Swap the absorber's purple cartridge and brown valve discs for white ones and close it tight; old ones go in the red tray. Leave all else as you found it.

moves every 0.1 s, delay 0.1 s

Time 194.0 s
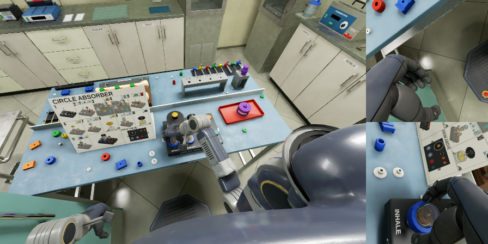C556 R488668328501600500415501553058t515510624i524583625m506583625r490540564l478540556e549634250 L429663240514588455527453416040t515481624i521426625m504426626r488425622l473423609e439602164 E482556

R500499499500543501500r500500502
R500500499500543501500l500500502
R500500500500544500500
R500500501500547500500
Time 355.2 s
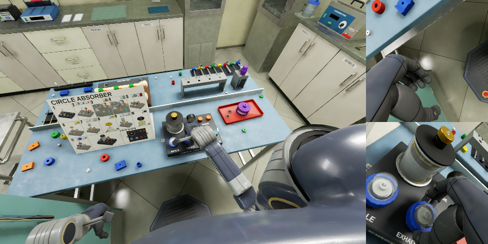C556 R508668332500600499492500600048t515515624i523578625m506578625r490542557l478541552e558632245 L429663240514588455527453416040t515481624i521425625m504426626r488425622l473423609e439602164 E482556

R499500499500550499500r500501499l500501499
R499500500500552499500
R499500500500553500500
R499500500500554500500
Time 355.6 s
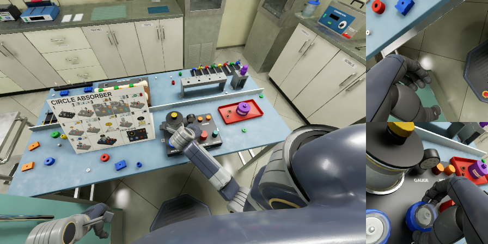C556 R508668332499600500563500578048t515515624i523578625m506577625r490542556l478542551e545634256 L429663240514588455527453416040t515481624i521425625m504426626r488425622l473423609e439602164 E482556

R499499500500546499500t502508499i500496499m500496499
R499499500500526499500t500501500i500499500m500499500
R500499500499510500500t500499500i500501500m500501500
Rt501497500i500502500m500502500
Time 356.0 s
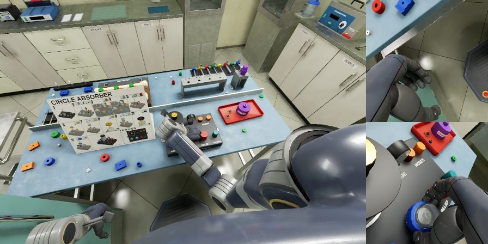C556 R508668332500600500590500543051t513513624i524579625m506579626r490542556l478542551e535633263 L429663240514588455527453416040t515481624i521425625m504426626r488425622l473423609e439602164 E482556

R500500499500493500500t501497500i500504500m500503500
R500500499500472500500t501497500m500503500
R501500499500454500500
R502499499500447500500
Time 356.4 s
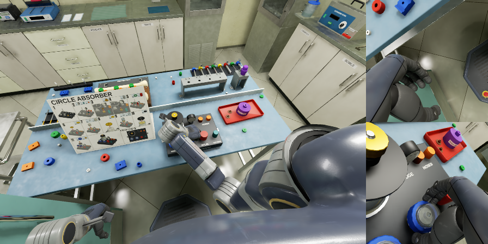C556 R508668332500600499568500573057t515510624i524583625m506582626r490542556l478542551e544634257 L429663240514588455527453416040t515481624i521425625m504426626r488425622l473423609e439602164 E482556

R501499499500446500500m500501500r500500503l500499503
R501500499501447501500r500499504
R500500499501449501500r500497504l501498506e527494477
R501499500500453500500t500501500r500499505l500499503
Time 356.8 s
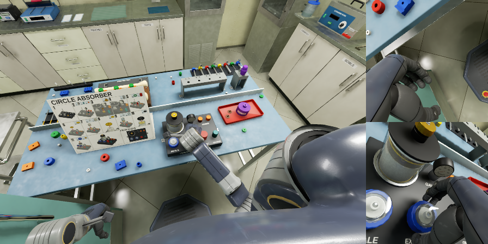C556 R508668332500600499496501600058t515510624i524583625m506583626r490541560l478540555e557632245 L429663240514588455527453416040t515481624i521425625m504426626r488425622l473423609e439602164 E482556

R500499501500457500500r500500504l500500503
R501500501500459501500m501500500r500501503l500500502
R501500500500459501500r500500502
R501500500501458500500r500500502
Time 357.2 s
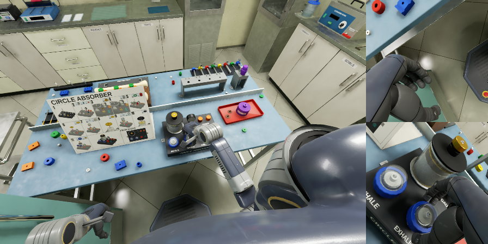C556 R508668332500600499438501578058t515510624i524583625m506583626r490541564l478540558e556632244 L429663240514588455527453416040t515481624i521425625m504426626r488425622l473423609e439602164 E482556

R500500499501455500500l501500501
R499499499500453501500r500500501
R499499500500450501500
R500500500500447500500l500499501
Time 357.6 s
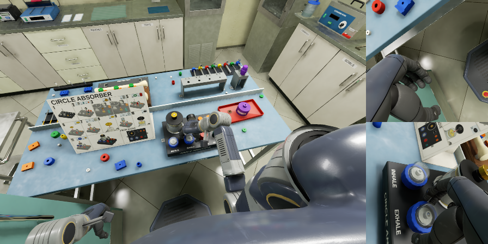C556 R508668332500600500402500520058t515510624i524583625m507583626r490541566l479540559e541634257 L429663240514588455527453416040t515481624i521425625m504426626r488425622l473423609e439602164 E482556

R500500500500446500500
R500499499500446500500t500502500i500498500m500498500e472487547
R501499499500462499500t500505500i500495500m500495500
Rt500505500m500495500
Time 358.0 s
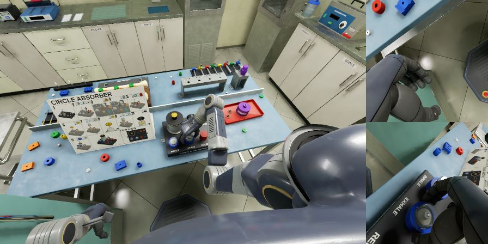C556 R508668332499600500413499451054t515512624i524581625m507581626r490541566l479539560e529630275 L429663240514588455527453416040t515481624i521425625m504426626r488425622l473423609e439602163 E482556

Rt500499500i500495500m500494500
Rt500499500i500499500m500494500
Rt500504500i500499500m500499499
Rt501510499i500497499m500497498r500500498l500501498
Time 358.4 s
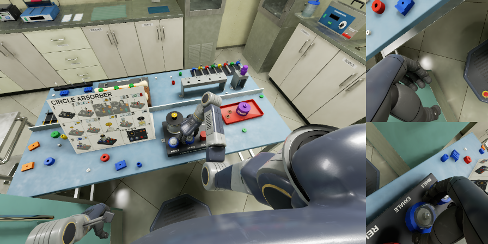C556 R508668332500600500414500449051t515512624i524578625m507577626r490541566l479539560e529630275 L429663240514588455527453416040t515481624i521425625m504426626r488425622l473423609e439602164 E482556

R502499500500501500500t501514498i500494499m500495498r500500497l501500497
R501499499500517500500m500493499l501500497
R501500499500539500500t501513499i499492500m499492499r500500497l501501497
R501500498500551500500r500500497l501500498
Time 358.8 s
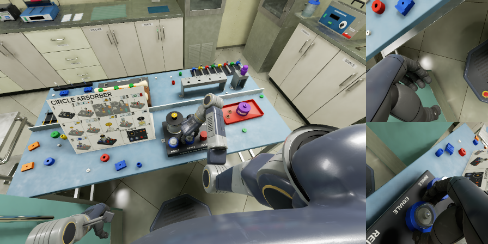C556 R508668332500600500403500475048t515514624i524578625m507577625r491540562l479539556e532632268 L429663240514588455527453416040t515481624i521425625m504426626r488425622l473423609e439602163 E482556

R501500498500554500500i499493499l500500498
R502500499500553500500m500493498r499500497l500500498
R502500499501550500500
R502500499501547500500t503513498r500501497l500501498
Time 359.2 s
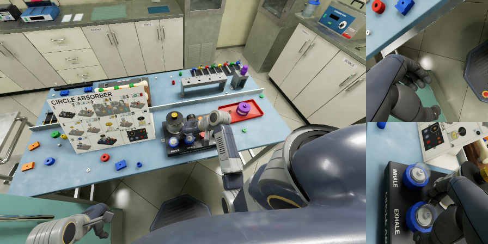C556 R508668332501600499414501551048t514514624i524578625m506577625r490540559l479540554e549634249 L429663240514588455527453416040t515481624i521425625m504426626r488425622l473423609e439602164 E482556

R501500499500545500500
R500500498500543500500
R500500498501542500500r499501499l500501499
R500500498501542500500
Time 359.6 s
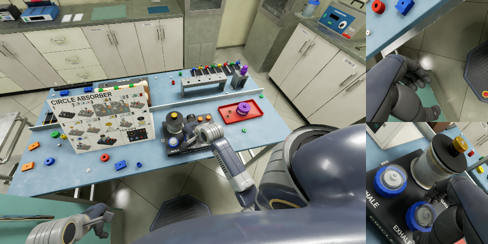C556 R508668332500600499462500593048t514515624i524578625m506577625r490541557l479541552e559632243 L429663240514588455527453416040t515481624i521425625m504426626r488425622l473423609e439602164 E482556

R500500499500544499500
R500500499500549499500t502512499i499492499r500501499
R500500499500553499500
R500499499500555499500
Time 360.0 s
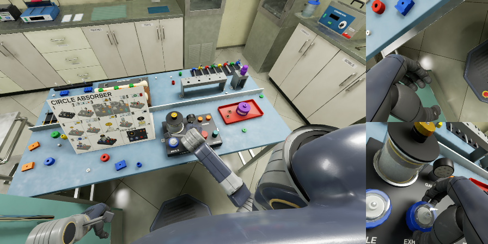C556 R508668332499600500533500595048t515514624i524578625m506577625r490542556l478541551e553634250 L429663240514588455527453416040t515481624i521425625m504426626r488425622l473423609e439602164 E482556

R500499500500556499500
R500500500500556499500
R500499499499549499500t501509499i500496499m500495499
R500499499499529499500t501502500i500499500m500499500
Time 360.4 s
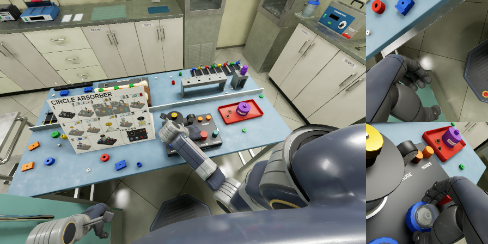C556 R509668332499600501590500543048t514514624i524578625m506577625r490543556l478541551e536633263 L429663240514588455527453416040t515481624i521425625m504426626r488425622l473423609e439602164 E482556

R500499500499511499500t500499500i500501500m500501500
R500499500500503500500t501498500i500502500m500502500
R501499499500496500500t501497500i500504500m500503500
R501499499500476500500t501497500m500503500
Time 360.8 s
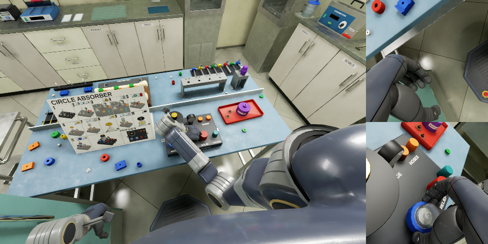C556 R508668332500600500593500536054t514512624i524581625m506580625r490543556l478541551e534633264 L429663240514588455527453416040t515481624i521425625m504426626r488425622l473423609e439602164 E482556

R501500500500457500500m500503500r500500501l500500501
R501500499500450500500t500499500r500499502
R501499498500449500500r500498506l501498505
R501500499500449500500r500499504l500499504
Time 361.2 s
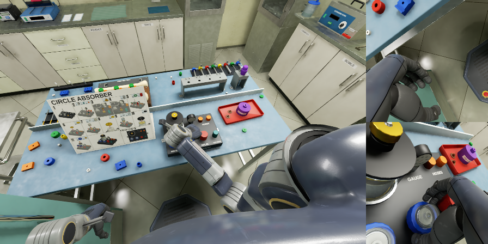C556 R508668332500600499548501587058t515510624i524583625m506583625r490541559l478541553e549634253 L429663240514588455527453416040t515481624i521425625m504426626r488425622l473423609e439602164 E482556

R501500500500450500500t500501500l500499502
R501500500501453500500r500500502l500500502e524494479
R501499500501455501500
R501499500500457501500r500500502
